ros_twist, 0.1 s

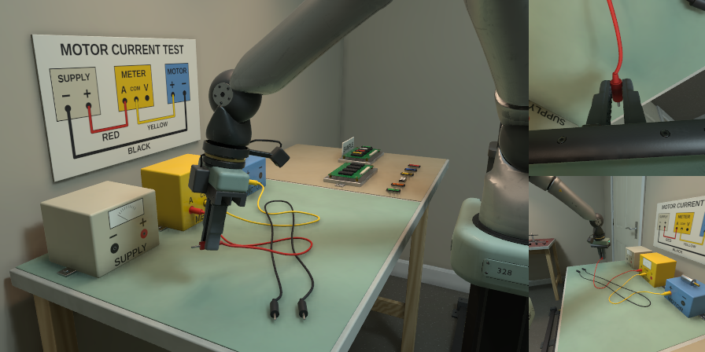R 384 -432 82, 16 -13 -98, 62 78 0, 12. Base. Camera 881 -62 363, -84 -46 -28, -48 88 -1

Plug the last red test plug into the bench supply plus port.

twist: {linear: {x: -0.062, y: -0.142, z: 0.002}, angular: {x: 0.02, y: 0.00, z: -1.12}}
gripper: {position: 0.000}
cmd_vel: {linear: {x: 0.000, y: 0.000}, angular: {z: 0.00}}
